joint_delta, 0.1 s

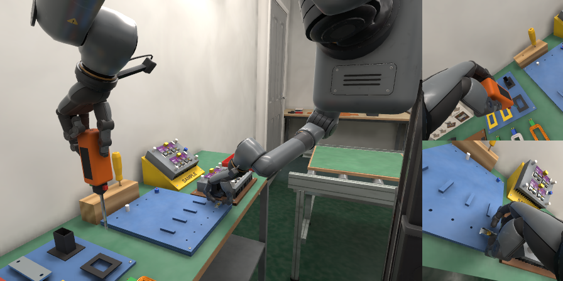R joints 15 23 -72 98 -16 -75 88, 421 9 8, 0 2 -100, 99 -11 0, 11, tips 17 27 108, 26 65 109, 6 44 74, -13 40 67. L joints 73 115 -90 115 -94 36 -152, 484 389 290, -3 -2 -100, -100 -9 3, 35, tips 15 -20 124, 26 -71 124, 6 -73 124, -14 -43 57. Torso joints 807. Base. Camera 38 665 414, 51 -82 -24, -85 -52 -2

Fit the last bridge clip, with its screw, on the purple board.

R498501499498498503502501t500500500i500500500m500500500r500500500 L501501501501500502500485t509449475i498528489m500527487r500500500 B500500500
